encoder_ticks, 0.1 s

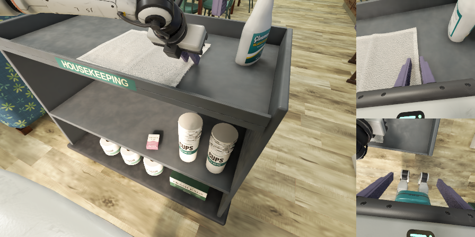R joints 156 -4 -122 61 -19 101 -128, 372 21 1088, 0 0 -100, 0 -100 0, 128. L joints 119 47 -113 108 -114 61 70, 615 214 880, 71 0 -71, -1 -100 0, 24. Torso joints 169. Camera 142 34 1139, 62 30 -72, 43 -90 0
3817,2004,656,2745,1833,3200,591,128,3397,2579,762,3279,752,2746,2841,24,169

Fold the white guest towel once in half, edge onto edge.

3816,2004,656,2744,1833,3201,591,128,3395,2590,760,3279,751,2742,2831,12,169
